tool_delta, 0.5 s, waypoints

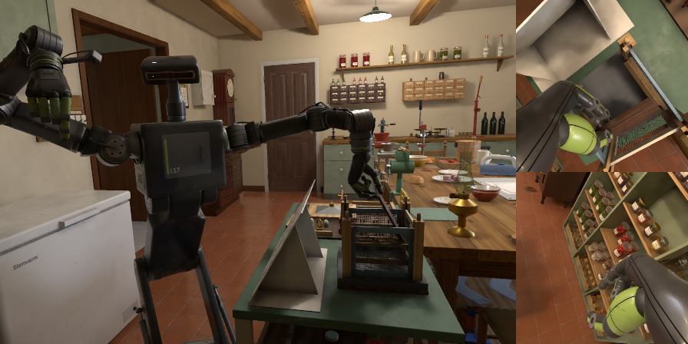R -405 27 726, 0 100 0, 52 0 -86, 22, tips 15 21 124, 15 72 125, 6 43 74, -10 40 66, -21 39 60. L 345 254 1014, 65 75 -12, 72 -66 -18, 2, tips 15 -37 124, 24 -53 126, 6 -54 125, -10 -43 56, -22 -42 51. Base. Camera 514, -1 17 99, 100 4 0

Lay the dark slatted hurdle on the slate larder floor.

R501500500500500500499t500500500i500500500m500500500r500500500l500500500 L509498503500496496499t501489496i499506498m499504498r500501500l500500500 B500500500
